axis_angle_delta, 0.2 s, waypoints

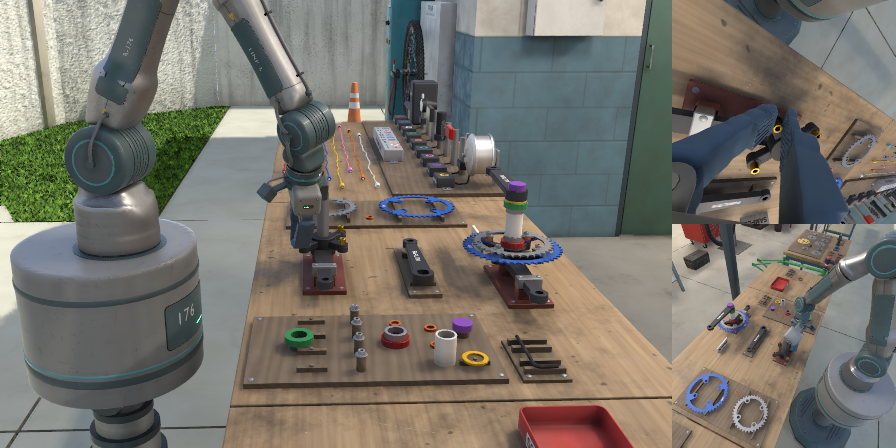R 361 93 65, -17 34 -92, -43 82 38, 10. Base. Camera 756 -1114 513, -25 92 -32, 97 26 0

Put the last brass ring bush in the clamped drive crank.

position: 0.0 0.0 0.0; rotation: 0.30 0.27 -0.91 0.1; gripper: 2.1
